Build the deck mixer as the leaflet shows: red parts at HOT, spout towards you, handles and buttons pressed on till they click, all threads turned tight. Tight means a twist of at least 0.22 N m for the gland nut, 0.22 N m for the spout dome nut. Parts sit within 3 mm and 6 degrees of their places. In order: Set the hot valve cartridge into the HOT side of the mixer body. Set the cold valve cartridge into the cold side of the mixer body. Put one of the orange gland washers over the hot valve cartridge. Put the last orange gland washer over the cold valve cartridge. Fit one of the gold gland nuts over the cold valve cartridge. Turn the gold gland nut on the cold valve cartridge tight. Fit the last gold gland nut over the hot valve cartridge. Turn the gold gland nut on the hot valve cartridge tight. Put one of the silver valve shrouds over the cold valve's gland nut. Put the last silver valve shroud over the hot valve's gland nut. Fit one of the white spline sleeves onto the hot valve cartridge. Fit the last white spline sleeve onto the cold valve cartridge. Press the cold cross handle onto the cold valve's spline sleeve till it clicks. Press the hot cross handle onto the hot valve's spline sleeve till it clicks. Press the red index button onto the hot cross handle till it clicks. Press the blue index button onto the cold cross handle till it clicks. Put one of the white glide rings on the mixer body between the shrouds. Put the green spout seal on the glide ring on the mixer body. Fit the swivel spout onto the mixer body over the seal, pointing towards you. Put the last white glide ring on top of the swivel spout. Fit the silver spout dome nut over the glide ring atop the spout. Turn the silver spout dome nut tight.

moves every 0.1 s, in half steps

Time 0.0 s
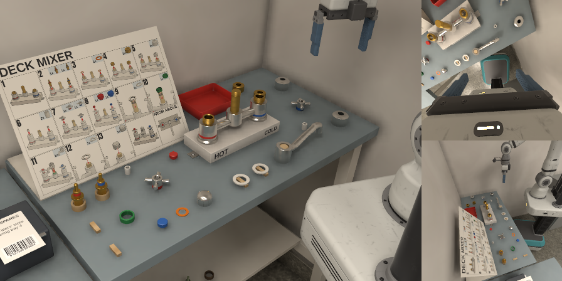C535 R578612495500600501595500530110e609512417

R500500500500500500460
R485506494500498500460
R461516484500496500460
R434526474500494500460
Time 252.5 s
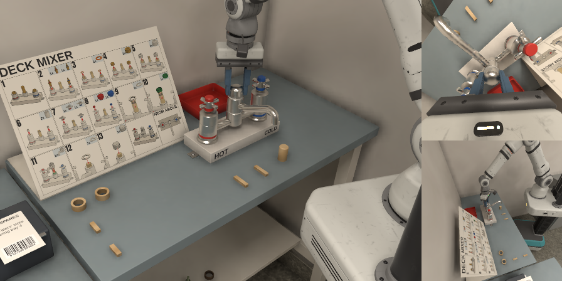C535 R524652515500600500400500491033e570534461

R500500498500524500500
R500500498500566500500
R500500498500596500500
R500500498500608500500
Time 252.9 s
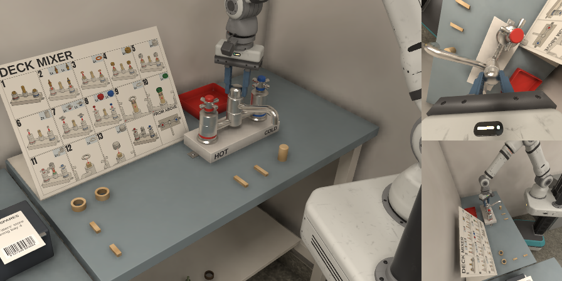C535 R525652515500600500404500530033e570534461

R500500498500608500500
R500500498500608500500
R500500498500610500500
R500500500500610500500
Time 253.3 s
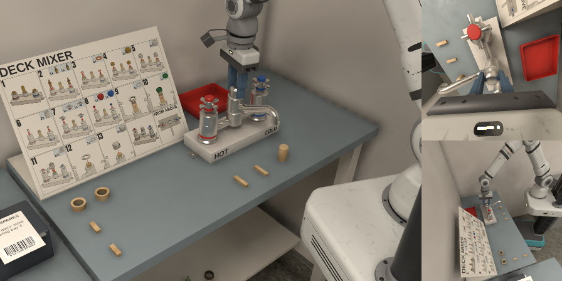C535 R525652515500600500462500593033e570533461

R500500500500608498500
R500500500500608498500
R500500500500608500500
R500500500500608500500
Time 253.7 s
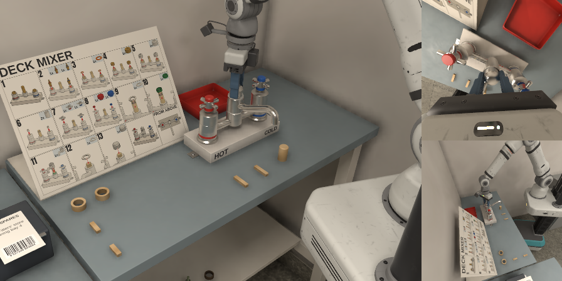C535 R525652515500600500538500592033e570534461

R500500500500608500500
R500500500500610500500
R500500500500610500500
R500500500500608500500
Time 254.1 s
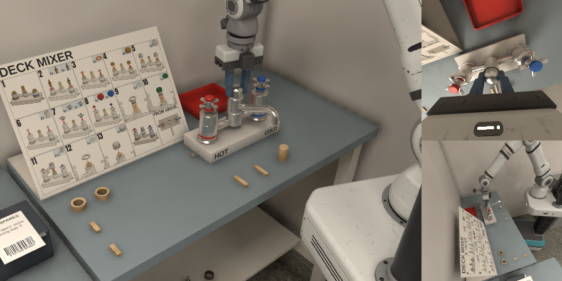C535 R524652515500600500592500538033e570534461

R500500500500608498500
R500500500499608498500
R500500500498608500500
R500500500500608500500
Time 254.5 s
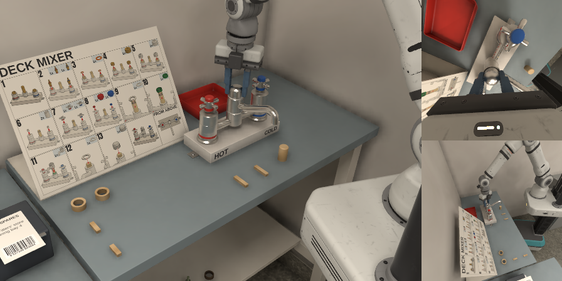C535 R524652515500600500596500471033e570534461

R500500500500608498500
R500500500500608498500
R500500500500608498500
R500500500500608498500
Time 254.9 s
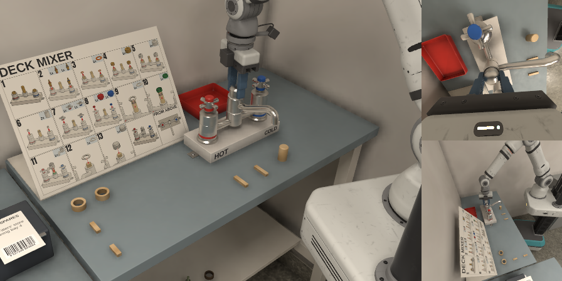C535 R524652515500600500548500412033e570534461

R500500500500608500500
R500500500500608500500
R500500500498608500500
R500500498498608500500
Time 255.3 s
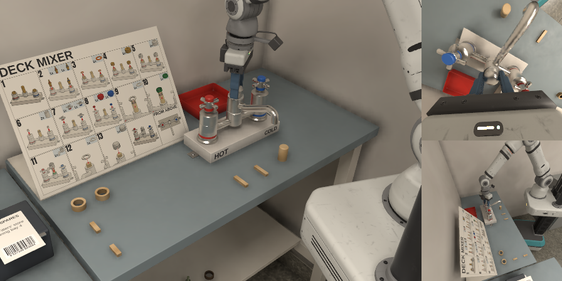C535 R524652515500600500473500404033e570534461

R500500498498586500500
R500500498500544500500
hold
hold
hold
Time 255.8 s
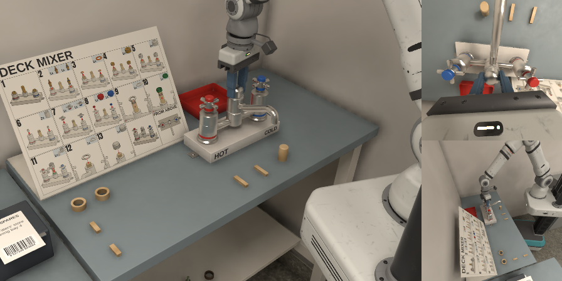C535 R524652515500600500438500421033e570533461

R500500498500500500510
R500500498500500500508
hold
hold
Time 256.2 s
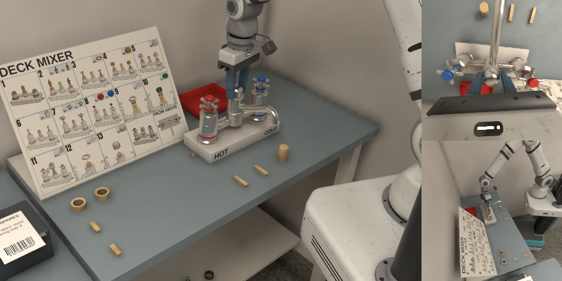C535 R525652515500600500438500422041e570533461

R500500502500476500500
R500500502500434500500
R500498500500404500500
R500498498500394500500
